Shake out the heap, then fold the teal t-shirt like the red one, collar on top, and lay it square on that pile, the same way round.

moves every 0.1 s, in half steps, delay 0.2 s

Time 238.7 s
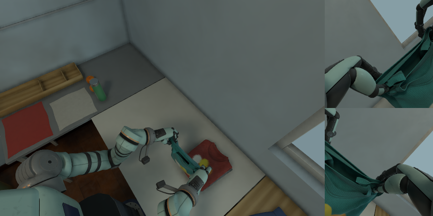C556 R530668290522589539573458554003t512541604i519554606m504560605e503700218 L509668321544590505421542456003t513476605i518461605m504458606e438704312

R497534497e459556544 L497532497e527548465
R497530497e451552550 L497528497e534544455
R497518497e446540561 L497518497502498499500e546534445
R497502497e449518551 L497502497t500488497m500503498e537514449
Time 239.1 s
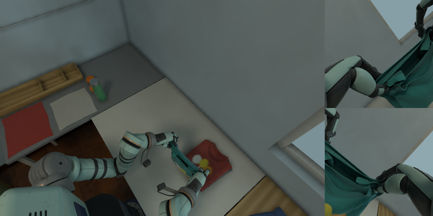C556 R530677289523589539573458554003t512541604i519554606m504560605e493713227 L509676321544590505421542456003t513475605i518461605m504458606e444715303

Re469502526 Lt501486497i498508497m500504498e515500473
Lt500488497i498507497m500503498
L495498497500500500500t500489497i499506497
hold
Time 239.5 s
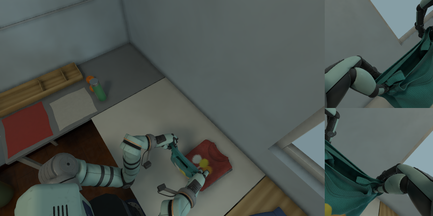C556 R530678289523589539573458554003t512541604i519554606m504560605e485715235 L509677321545589506421543456003t513475605i518460605m503458605e449717296

hold
hold
L498498500
hold
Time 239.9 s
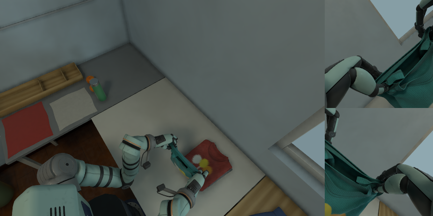C556 R530678289523589539573458554003t512541604i519554606m504560605e485715235 L509678321545589506421543456003t513474605i519459605m503458605e449717296

hold
hold
hold
hold
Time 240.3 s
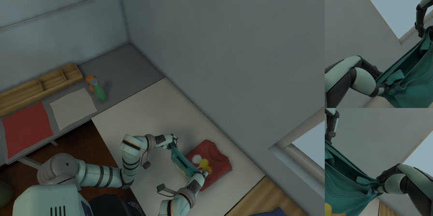C556 R530678289523589539573458554003t512541604i519554606m504560605e485715235 L509678321545589506421543456003t513474605i519459605m503458605e449717296

hold
hold
hold
Re536502478
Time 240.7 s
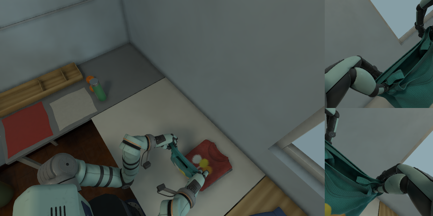C556 R530678289523589539573458554003t512541604i519554606m504560605e486715235 L509678321545589506421543456003t513474605i519459605m503458605e449717296

Re576500457
R499496498e593492446
Re596482443
Re596470441
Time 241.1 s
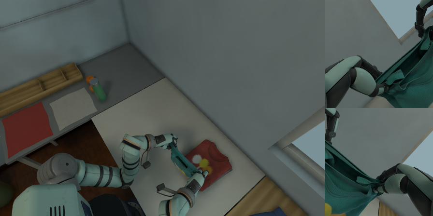C556 R530678289523589539573457554003t512541604i519554606m504560605e498714227 L509678321545589506421543456003t513474605i519459605m503458605e449717296

Re597458439
Re597444439
Re593428438
Re584416440
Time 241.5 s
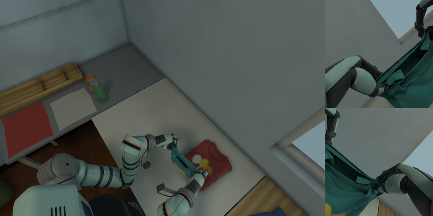C556 R530678289524589539573457554003t512541604i519554606m504560605e514709218 L509678321545589506421543456003t513474605i519459605m503458605e449717296

R501498496499500504500e557434458 L504498499500502500500
R506500493496502509500e525468483 L513500499498504501500e502498519
R510502494493504511500e509484496 L517500498497504503500e502496527
R510502494491504510500e509482496 L517500498497504503500e500494527
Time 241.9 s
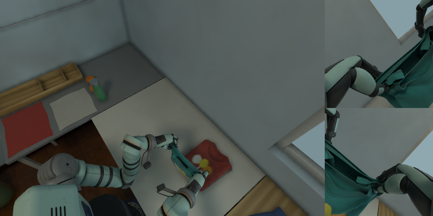C556 R531678289522590538574459553003t512541604i519554606m504560605e531693207 L510678321545589505420542457003t513474605i519459605m503458605e449716297

R510502492491504510500e509484496 L517500498498506501500e500496527
R510502492493504511500 L517500496500506502500e500496527
R510500492493506511500 L519500498500504502500e500494527
R510500494493506511500 L519500498498504501500e500492525
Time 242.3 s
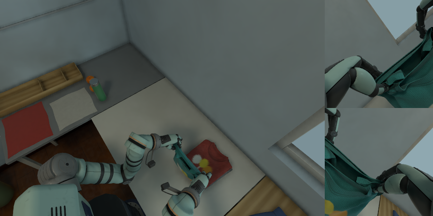C556 R533680287516593532579468553003t512541604i519554606m504560605e533690206 L514679320542591502418539459003t513474605i519459605m503458605e450715303

R505500495 L511500498498504501500i498508497e500494518
R501498496498500501500
hold
hold
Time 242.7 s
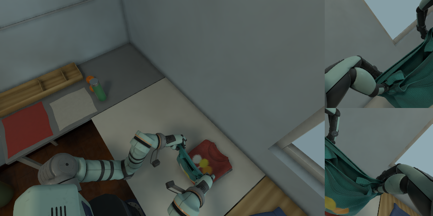C556 R535680286511595528582475552003t512541604i519553606m504560605e533689206 L518680320541591500416537460003t513474605i519459605m503458605e450714306

hold
hold
hold
R496498499
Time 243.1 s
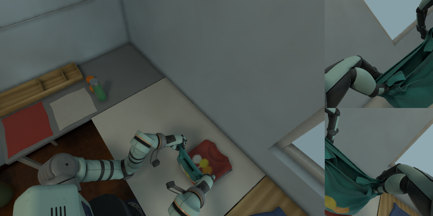C556 R535680286511595528582476552003t512541604i519553606m504560605e533689206 L518679320541591500416538460003t513475605i519460605m503458605e450714306

hold
hold
hold
hold
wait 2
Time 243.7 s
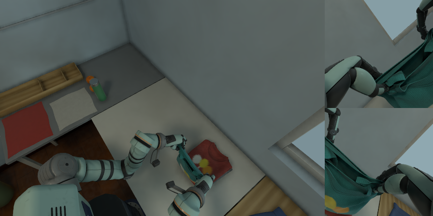C556 R535681286511595528582476552003t512541604i519553606m504560605e533689206 L518679320541591500416538460003t513475605i519460605m503458605e450714306

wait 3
R485498492500504498500 L495498497500504500500e495502513
R474500488503510495500 L491500494500508500500e489502520
R468500486503510495500 L489500493500510500500e487504521
R468500486501510494500 L489500493500512500500e486504523
R470500487501510494500e505488503 L489502493500512500500e486504523
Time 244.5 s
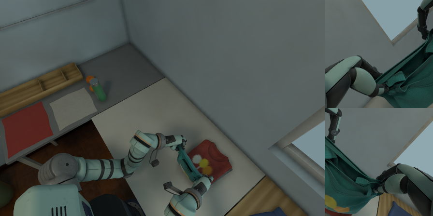C556 R532681284515595529584473548003t512541604i519553606m504560605e533690207 L517680319541591498415537464003t513475605i519460605m503458605e448715309

R474502490503510497500e513474497 L491504496500510500500e484504523
R485512492500506498500e506490493 L497512497e478506524
R498518500 L501518502e476508523
R511514507500498500500 L507516506500498500500e482504522
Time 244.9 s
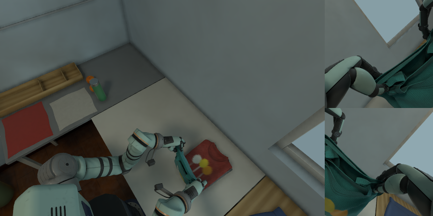C556 R527682282520594529586469541003t512541604i519553606m504560605e534687207 L515681318541591495412538470003t513475605i519460605m503458605e445715312

R518508512500496500500 L512510509500496502500e490498524
R521504513500496500500 L514508512500496502500e492492523
R522504511500496500500 L514506512498496500500e492492523
R522504511500496500500 L514506510498496500500e494492523
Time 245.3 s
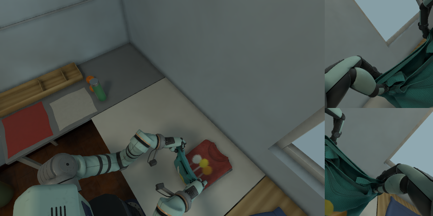C556 R529686283520594529585469542003t512541604i519553606m504560605e533689205 L517685319540592496412537469003t513475605i519460605m503458605e442716317

R521504513500496500500e498508493 L514506512500496502500e497492522
R521506513502496500500e495510495 L516508512e499492514
R520508513502496500500 L516510512500498502500
R520508513500496500500 L514508510500496502500
